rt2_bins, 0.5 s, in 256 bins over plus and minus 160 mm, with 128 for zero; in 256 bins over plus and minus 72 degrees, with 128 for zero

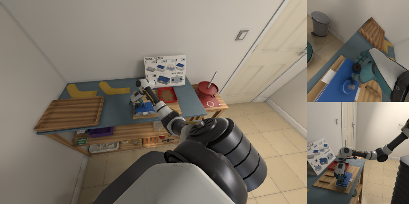R 519 -287 890, 0 -2 -100, 48 88 -2, 37, tips 15 21 124, 24 73 125, 7 72 125, -10 40 66, -21 40 59. Base. Head -41 50. Camera 51 -56 1539, 49 -42 -77, -65 -76 0

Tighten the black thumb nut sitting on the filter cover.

0 128 128 128 129 128 184 157 128 128 128 128 128 128 128 128 128 128 128 128 129 127 129 128 128 128 128 128
